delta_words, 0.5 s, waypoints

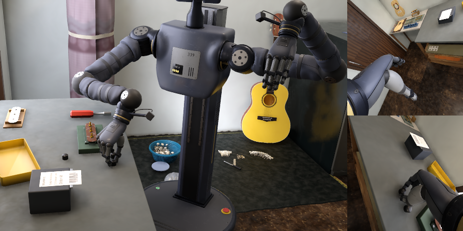R -165 725 1242, 0 100 0, -60 0 -80, 7, tips 16 31 124, 16 60 125, 7 44 64, -11 43 57, -22 42 51. L 325 394 1217, 0 100 0, 45 0 89, 96, tips 15 12 123, 21 -106 124, 4 -106 125, -13 -107 122, -28 -104 102. Camera 740, 2 40 92, 100 -6 0

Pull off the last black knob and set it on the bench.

R right 0 open 7t500495500i500505500m499501499r500500500l501500500 L right 0 tipaway 0
